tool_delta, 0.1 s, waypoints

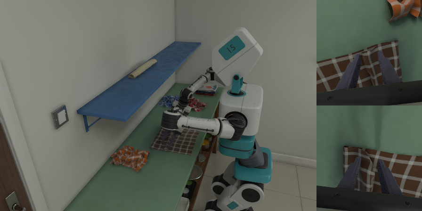R 89 943 1603, -30 95 12, 89 32 -34, 41. L 18 942 1356, -29 95 12, -88 -32 35, 42. Base. Camera 999, -2 44 90, 100 4 0

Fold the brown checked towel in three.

R501528474499500500500 L500473475500500500497 B500500500
